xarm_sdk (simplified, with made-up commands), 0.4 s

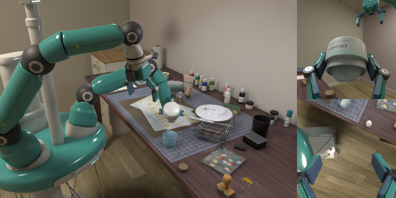R 458 121 1111, 0 25 -97, 100 0 0, 95. L 457 333 957, 42 -76 50, -88 -47 3, 74. Camera 910 -496 1443, -52 75 -41, 82 57 -1
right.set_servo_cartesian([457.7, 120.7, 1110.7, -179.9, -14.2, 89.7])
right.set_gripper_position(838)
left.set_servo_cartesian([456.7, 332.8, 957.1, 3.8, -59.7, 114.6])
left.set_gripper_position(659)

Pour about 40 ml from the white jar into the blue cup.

right.set_servo_cartesian([457.8, 120.6, 1110.7, -179.9, -14.2, 89.7])
left.set_servo_cartesian([457.9, 334.0, 957.4, 7.8, -59.5, 111.1])
left.set_gripper_position(573)
